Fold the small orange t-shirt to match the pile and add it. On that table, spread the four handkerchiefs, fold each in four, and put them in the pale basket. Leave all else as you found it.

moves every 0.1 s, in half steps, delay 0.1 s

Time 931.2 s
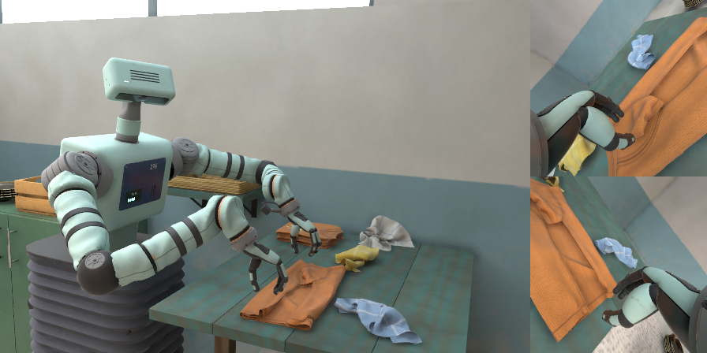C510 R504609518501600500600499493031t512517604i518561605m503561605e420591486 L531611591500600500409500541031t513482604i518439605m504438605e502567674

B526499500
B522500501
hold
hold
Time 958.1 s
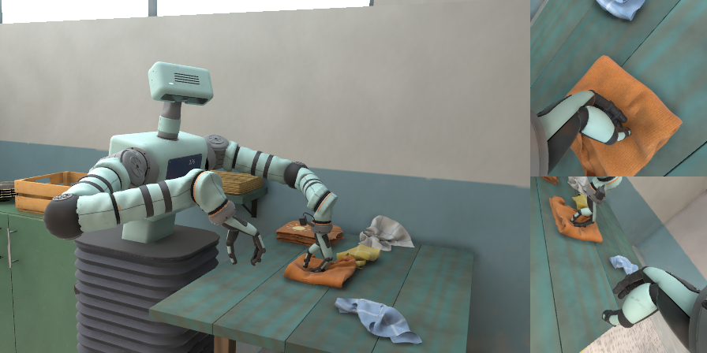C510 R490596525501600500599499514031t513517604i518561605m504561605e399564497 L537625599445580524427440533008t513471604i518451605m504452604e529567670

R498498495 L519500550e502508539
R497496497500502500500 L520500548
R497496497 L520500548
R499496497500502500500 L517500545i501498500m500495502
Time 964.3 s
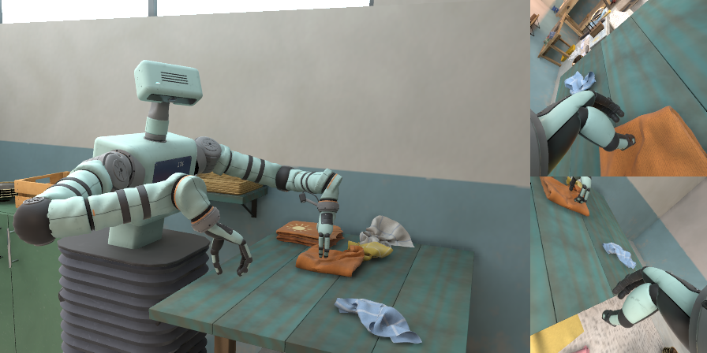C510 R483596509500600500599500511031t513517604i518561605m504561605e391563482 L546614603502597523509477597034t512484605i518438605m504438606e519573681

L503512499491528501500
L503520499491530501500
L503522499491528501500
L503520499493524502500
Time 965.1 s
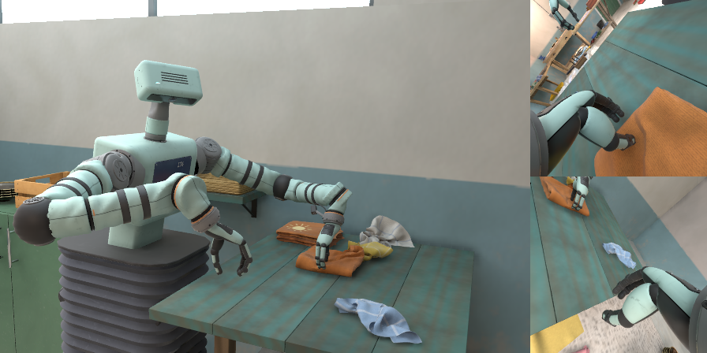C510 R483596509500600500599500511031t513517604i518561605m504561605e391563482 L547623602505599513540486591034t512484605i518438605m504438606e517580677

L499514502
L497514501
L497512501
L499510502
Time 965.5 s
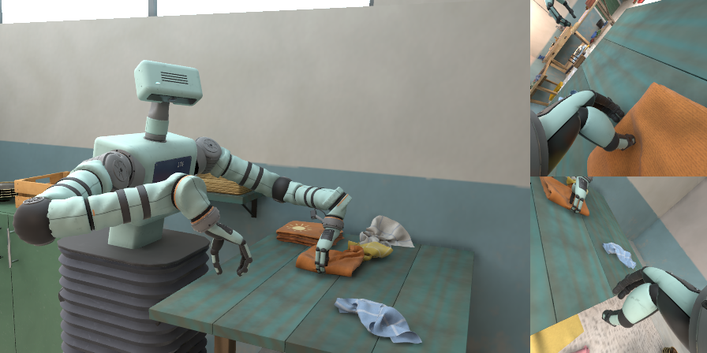C510 R483596509500600500599500511031t513517604i518561605m504561605e391563482 L547627602505599513540486591034t512484605i518438605m504438606e517582677

L499506502
hold
hold
L499500504t500494500i500505500m500506500
L500500504
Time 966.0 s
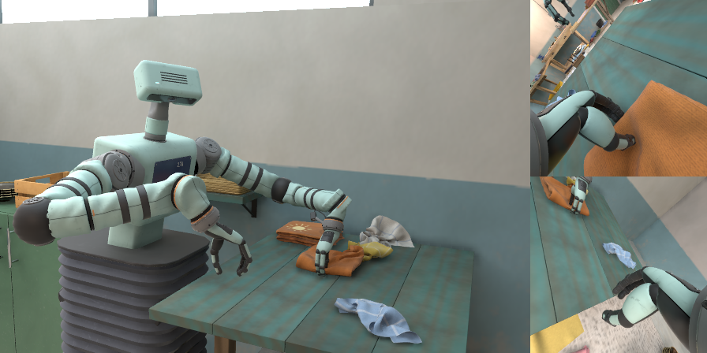C510 R483596509500600500599500511031t513517604i518561605m504561605e391563482 L547628602506599513540486591032t512483605i518439605m504439606e516583677

L500500504t500494500i500505500m500506500
L500500504t501494500i500505500m500506500
L500500504t500494500i500505500m500506500
Lt500493500i500505500m500506500
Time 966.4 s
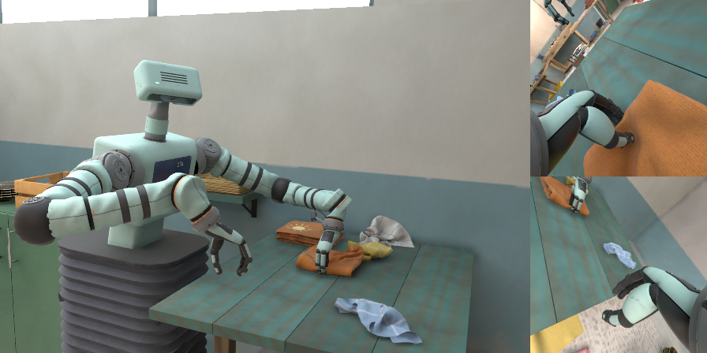C510 R483596509500600500599500511031t513517604i518561605m504561605e391563482 L547627603506599513540486591021t512480605i518446605m504447606e516583677

L499502504t500493499i500506500m500506499
L500502506t500497499i500506500m500506499
Li500506500m500506500
L500502504i500507500m500505500
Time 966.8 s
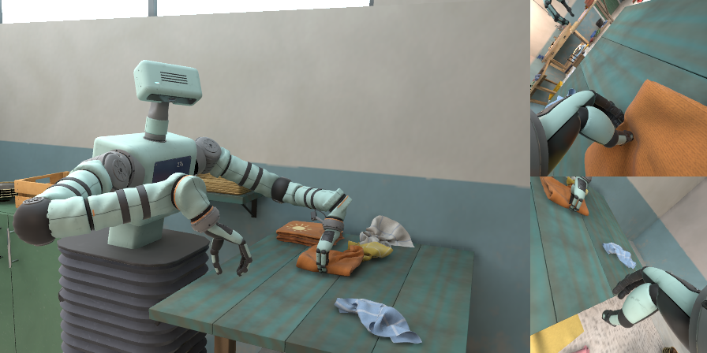C510 R483596509500600500599500511031t513517604i518561605m504561605e391563482 L547627603506599513540486591013t512478605i518452606m504454606e516583678

Li500507500m500506500
L500500506i500508498m500506499
Lt500497500i500504499m500501499
L500502504t502482495i499511496m500505497
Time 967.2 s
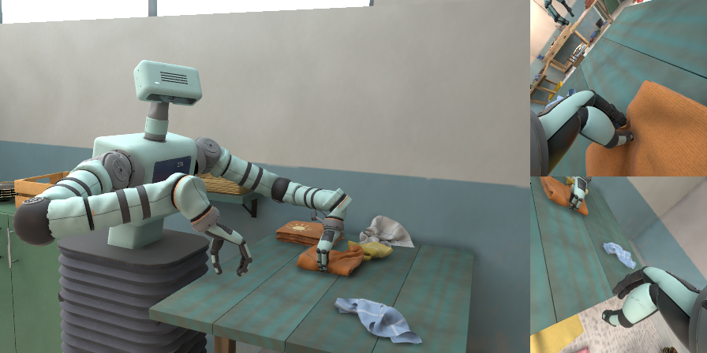C510 R483596509500600500599500511031t513517604i518561605m504561605e391563482 L548627604506599513540486591007t512478605i518458605m504459606e516583678

Lt504468487i498519490m501509494
Lt505461479i496525485m501513492
Li496524485m502513493
Lt505463479
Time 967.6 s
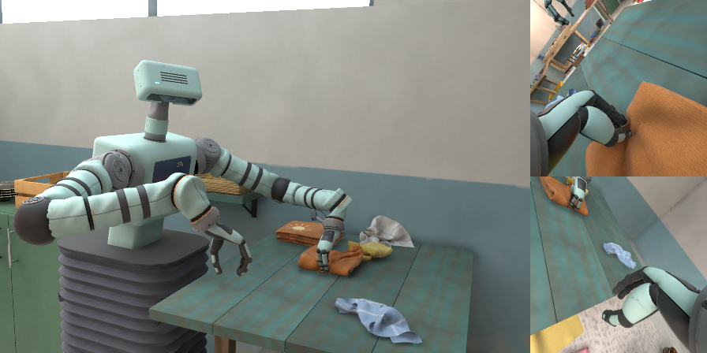C510 R483596509500600500599500511031t513517604i518561605m504561605e391563482 L548627604506599513540486591000t513473604i518461604m503461604e516583678

Lt505462479i496525484m502513493
Lt505461479m502514492
hold
L499498504t505461478
L500488504t505460478
L500476506
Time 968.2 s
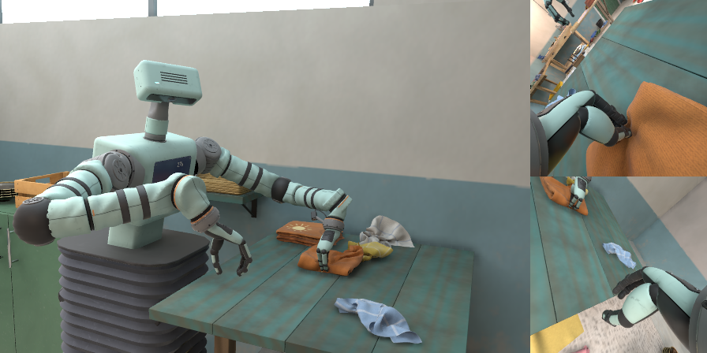C510 R483596509500600500599500511031t513517604i518561605m504561605e391563482 L548627604506599513540486591000t513473604i518461604m503462605e516582678

L501462509
L501454509
L502454511
L504456512
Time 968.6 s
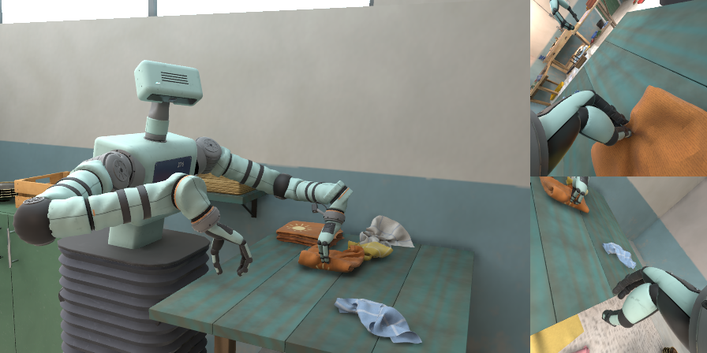C510 R483596509500600500599500511031t513517604i518561605m504561605e391563482 L548619605506599513540486591000t513473604i518461605m503461606e518577680

L505458515497500501500
L504460519497498501500
L505460521497498501500
L505460526497498501500
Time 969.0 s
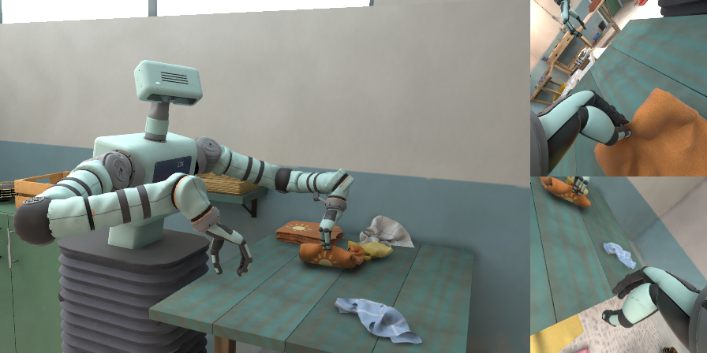C510 R483596509500600500599500511031t513517604i518561605m504561605e391563482 L549610609505599512539487591000t513473604i518461605m503461606e519573684

L504462529497498501500
L505464532497498503500
L507464533497498503500
L507468533497498501500
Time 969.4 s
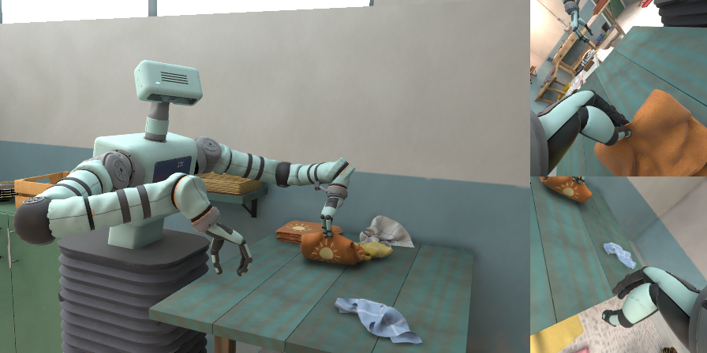C510 R483596509500600500599500511031t513517604i518561605m504561605e391563482 L551602615504600509538490592000t513473604i518461605m503461606e518568689

L504476527
L501484520
hold
L499496502
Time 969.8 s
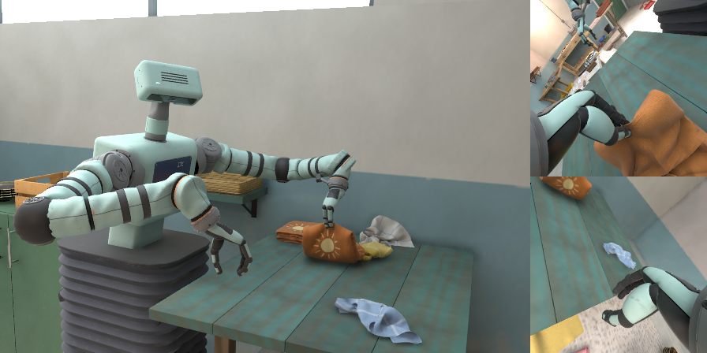C510 R483596509500600500599500511031t513517604i518561605m504561605e391563482 L552598620503600508537491592000t513473604i518461605m503461606e517566692

hold
L497496501
hold
R497492501 L497492501498500499500
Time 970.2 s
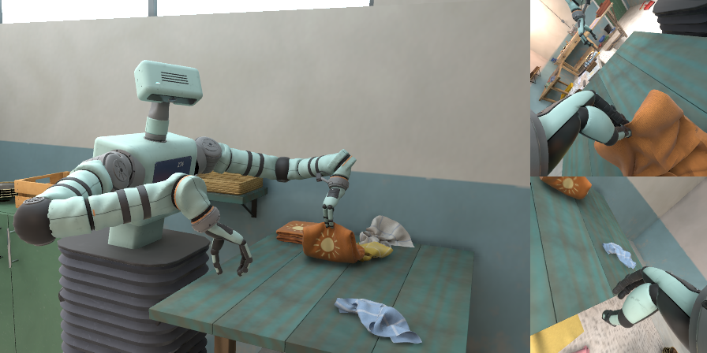C510 R483596509500600500599500511031t513517604i518561605m504561605e391563482 L552598620503600509537491592000t513473604i518461605m503461606e517566692

R497482501e500472500 L497482501e498492495
R497470501e497450501 L497470503e494474493
R495458502e497444503 L497458503e492456493
R495450502499500497500e499446504 L497450503e493450491
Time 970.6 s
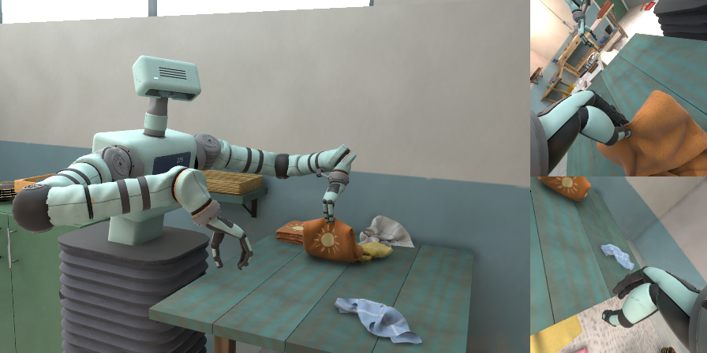C510 R483590509500600500599500511031t513517604i518561605m504561605e390553482 L552592620503600508537492592000t513473604i518461605m503461606e516560692

R497446501e500446504 L497444501e493450491
R498452499500500500500e503454503 L498452499e493454491
R500458500e503462503 L500460500e493460491
R499464502e502466505 L499464502e492462493
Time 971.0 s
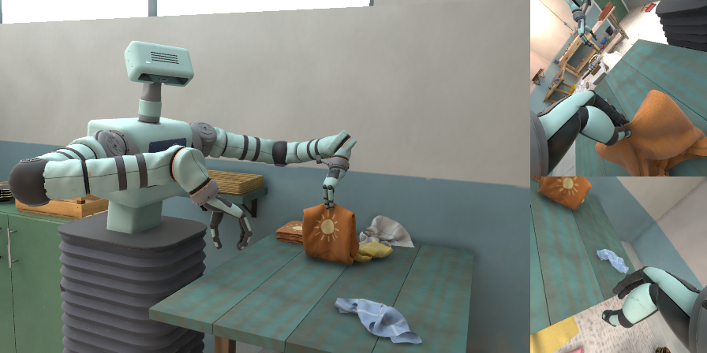C510 R483579509501600500599499511031t513517604i518561605m504561605e390542483 L552581620503600508537492592000t513473604i518461605m503461606e515549690

R499462502e500462504 L497460501e492460493
R497458503e502460505 L497458501e493460491
R497458503e502462505 L497458501e493460491
R497460501e503462503 L499460502e493460491
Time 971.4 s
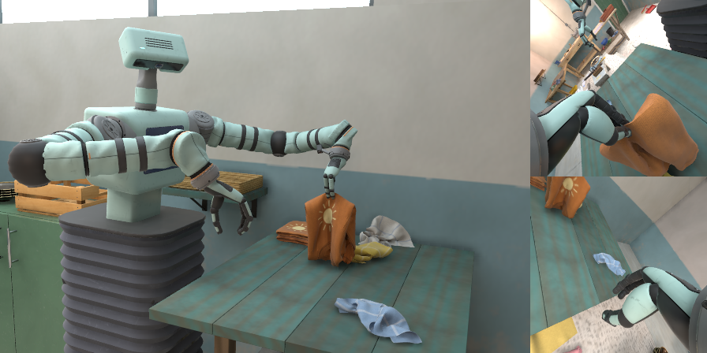C510 R483571509501600500599499511031t513517604i518561605m504561605e389533484 L552573620503600508537492592000t513472604i518461605m503461606e513540689

R498460499e503462503 L499462502e495462492
R500466500e503468503 L498466499e495466492
R499464502e503468503 L498464499e495466492
R497464501e503464503 L499464502e495464492
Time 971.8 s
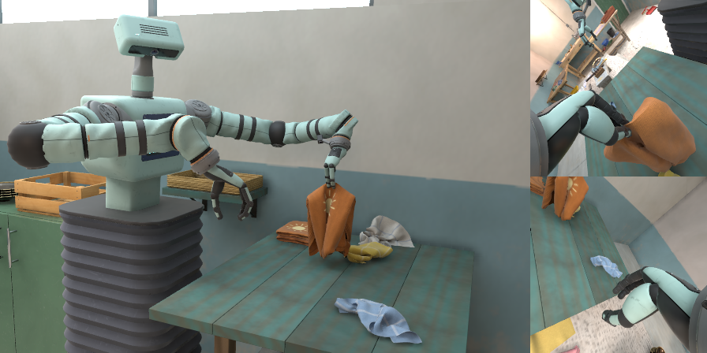C510 R483563509501600500599499511031t513517604i518561605m504561605e389524484 L552565620503600508537492592000t513473604i518461605m503461606e512532688

R497464501e503462503 L499464502e495464492
R499466502500500500500e505464504 L497466501e495466492
R499474502e505468504 L497474501e495470492
R500486500e504478501 L499486502e497482492
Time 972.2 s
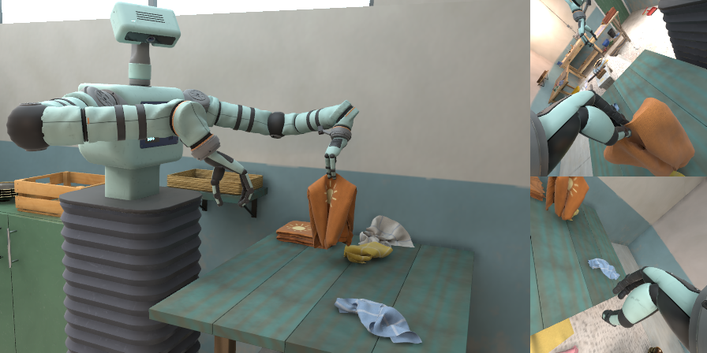C510 R483556509501600500599499511031t513517604i518561605m504561605e389516485 L552558620503600508537491592000t513472604i518460605m503461606e510524687

hold
R497498501
hold
R497494501500500500500
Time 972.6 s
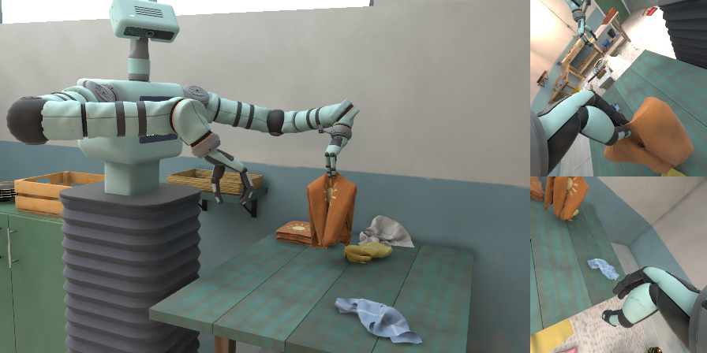C510 R483556508500600500599500511031t513517604i518561605m504561605e389515485 L552559620503600508537491592000t513472604i518460605m503461606e510524686

hold
hold
hold
hold
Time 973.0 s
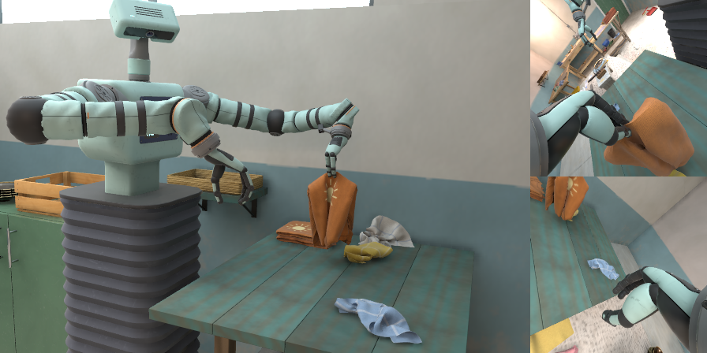C510 R483556508500600500599500511031t513517604i518561605m504561605e389515485 L552558620503600508537491592000t513472604i518460605m503461606e510523686

hold
hold
L499496508500494500500
L502496518500490500500
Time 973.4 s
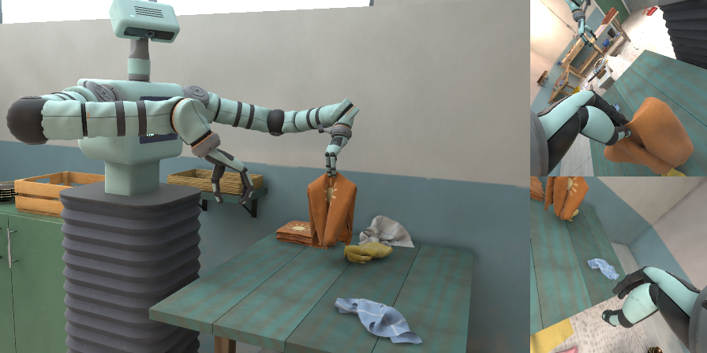C510 R483556508500600500599500511031t513517604i518561605m504561605e389515485 L552558620503600508535491593000t513472604i518460605m503461606e510523687

L505496526497484501500
L508496533496480500500
R499496504 L508496535498478499500
L508496535498478499500
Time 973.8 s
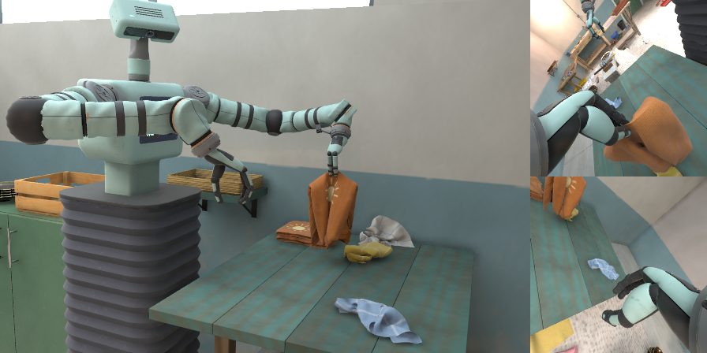C510 R483556509500600500599500511031t513517604i518561605m504561605e389515485 L554558627502600507522493597000t513472604i518460605m503461606e508524694

L510496534497478501500
L511496532497480501500
L508498533498478499500
L508498533498478499500
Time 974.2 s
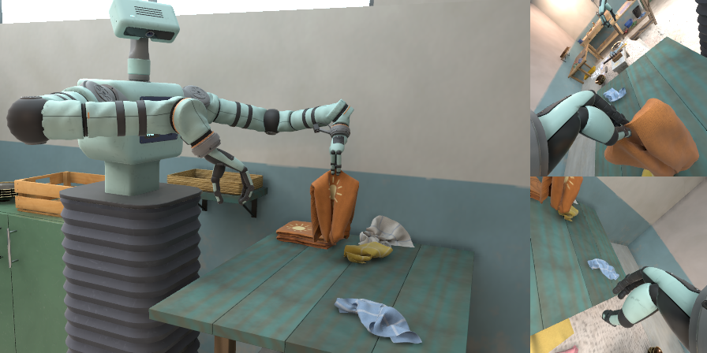C510 R483556509500600500599500511031t513517604i518561605m504561605e389515485 L557559634501600505505495600000t512472604i518461605m503461606e505524701

L509496531496478499500
L509498531498478499500
L509498531498478499500
L511498532498478499500
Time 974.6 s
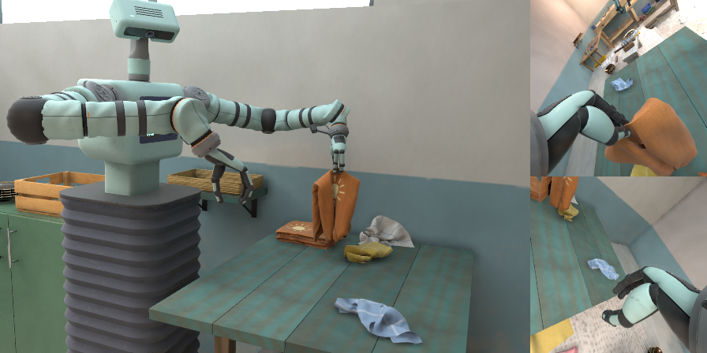C510 R483556509500600500599500511031t513517604i518561605m504561605e389515485 L559559641500600503488497599000t512472604i518461605m503461606e502523707

L511496532497478501500
L510498530497478501500
L510496530498478499500
L510496530498478499500
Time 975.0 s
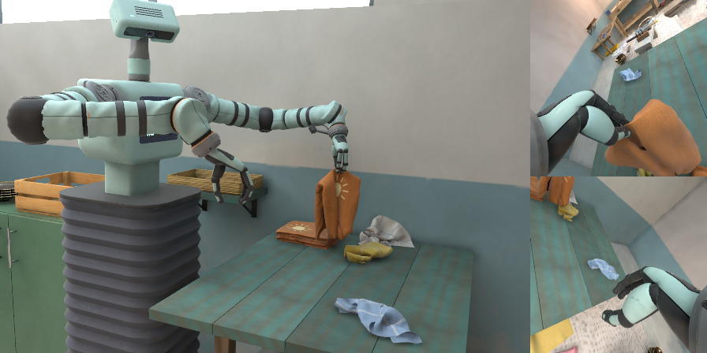C510 R483556509500600500599500511031t513517604i518561605m504561605e389515485 L562559648500600502471498596000t512472604i518461605m503461606e499522712

L510496530496480499500
L510498530498480499500
L510498530498478499500
L508498529499478497500
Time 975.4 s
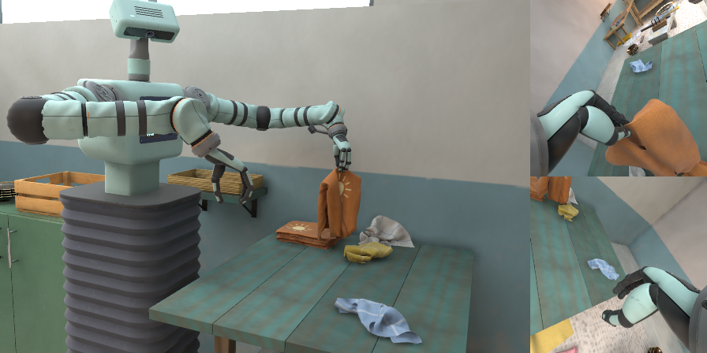C510 R483556509500600500599500511031t513517604i518561605m504561605e389515485 L565559654500600500456500590000t512472604i518461605m503461606e496521716

L509498527499478497500
L511498528499478497500
L511498528499478497500
L511498528497478497500
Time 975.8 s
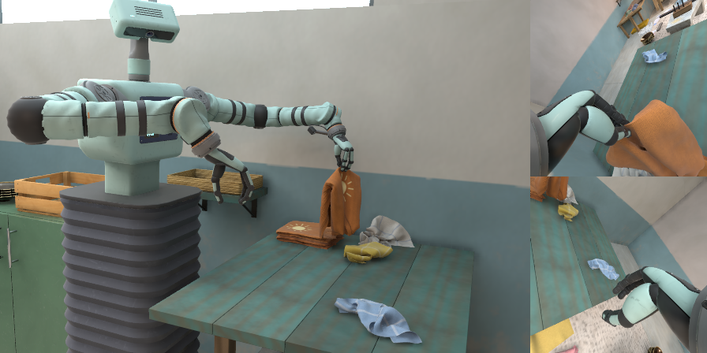C510 R483556509500600500599500511031t513517604i518561605m504561605e389515485 L568559660502600499441502581000t512472604i518461605m503461606e494520720

L511498526497478497500
L513498527499478497500
L511498526499478497500
L512498524499478497500
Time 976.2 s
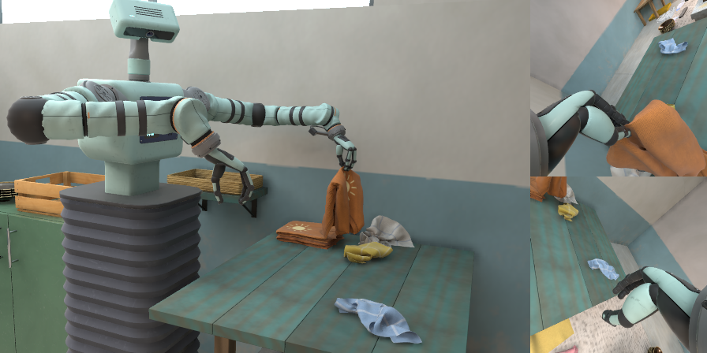C510 R483556509500600500599500511031t513517604i518561605m504561605e389515485 L571560666504600497428505569000t512472604i518461605m503461606e491518722

L512498524499478497500
L511498526498478499500
L512498524498478499500
L514500525499478497500
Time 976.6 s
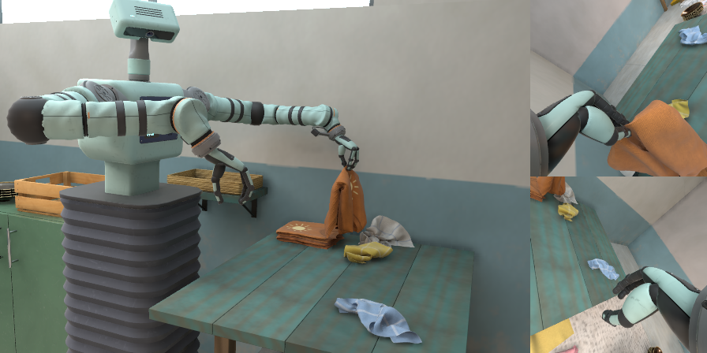C510 R483556509500600500599500511031t513517604i518561605m504561605e389515485 L575560671505600497417506556000t512472604i518461604m503461606e490517723

L514500525499478497500
L512498524499480497500
L510496519499484497500
L506496513499488497500
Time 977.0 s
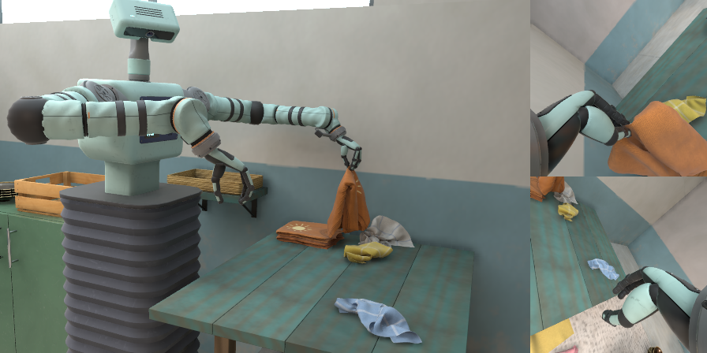C510 R483556509500600500599500511031t513517604i518561605m504561605e389515485 L578561676507600496410508543000t512472604i518461604m503461606e490517724

L502496507
hold
hold
hold
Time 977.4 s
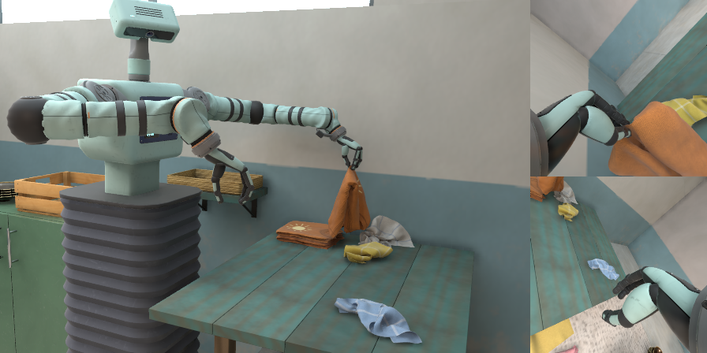C510 R483556509500600500599500511031t513517604i518561605m504561605e389515485 L579561677508600496409509540000t512472604i518461604m503461606e490517724

hold
L497496497500498500500
hold
L496496499500500500500
